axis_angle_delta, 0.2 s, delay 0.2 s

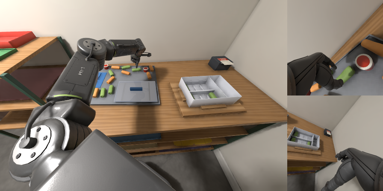R 399 -316 389, 0 0 -100, 100 0 0, 81, tips 13 -10 103, 18 89 104, 3 90 105, -11 90 102, -24 88 86. L 662 462 64, -10 10 -99, -75 -67 0, 20, tips 12 -17 104, 13 -62 106, 6 -36 63, -8 -34 55, -18 -33 50. Base. Head 33 48. Camera 119 43 473, 56 36 -75, 54 -84 0

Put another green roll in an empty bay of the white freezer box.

right position: 0.0 0.0 0.0
left position: 0.0 0.0 -1.7; rotation: 0.68 -0.27 0.68 0.2; gripper: 2.3; thumb: 0.0 0.2 0.0; index: 0.0 -0.2 -0.1; middle: 0.0 0.0 -0.1; ring: 0.0 0.0 0.0; little: 0.0 0.0 0.0
base: 0.0 0.0 0.0
